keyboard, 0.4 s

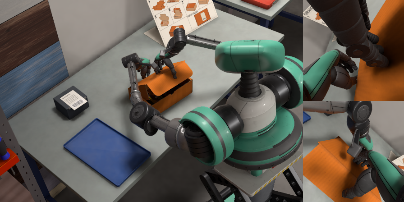R -12 1192 1368, 12 98 -15, -77 19 61, 85, tips 15 -3 124, 21 96 125, 4 97 125, -13 97 121, -28 97 106. L -111 1290 1469, 2 100 6, -32 6 -94, 14, tips 14 -32 124, 21 -61 125, 4 -61 125, -12 -62 122, -28 -64 109. Base. Camera 2140, -5 70 71, 100 6 0

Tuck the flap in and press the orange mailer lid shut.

R> a11 f22 w12 i8 j6 x1 L> x1
